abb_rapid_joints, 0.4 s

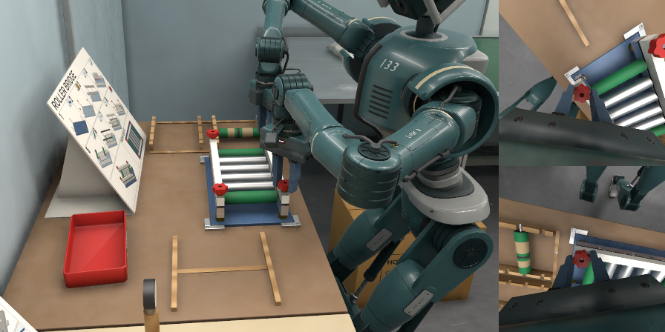R joints 121 41 -119 127 -76 71 54, 346 -145 93, 1 0 -100, -41 91 0, 31. L joints 87 45 -81 127 -88 97 -56, 347 144 93, 0 0 -100, 68 -73 0, 30. Torso joints 350. Base. Camera 556 1135 647, -12 -88 -45, -99 12 3
T_ROB_R: MoveAbsJ [121.1,41.3,-118.8,127.4,-75.9,70.8,53.9], vmax, fine, tool0;
T_ROB_R: g_MoveTo 30.7;
T_ROB_L: MoveAbsJ [86.7,45.4,-81.1,126.7,-88.0,96.6,-55.6], vmax, fine, tool0;
T_ROB_L: g_MoveTo 30.1;
Set_torso [350.5];
Set_base [0.0,0.0,0.0];

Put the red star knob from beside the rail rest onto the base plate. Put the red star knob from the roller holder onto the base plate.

T_ROB_R: MoveAbsJ [124.3,39.8,-122.5,127.2,-73.9,68.2,100.8], vmax, fine, tool0;
T_ROB_R: g_MoveTo 26.8;
T_ROB_L: MoveAbsJ [86.9,45.4,-81.3,126.5,-87.7,96.5,-103.4], vmax, fine, tool0;
T_ROB_L: g_MoveTo 26.4;
Set_torso [348.4];
Set_base [-0.2,-0.1,0.0];
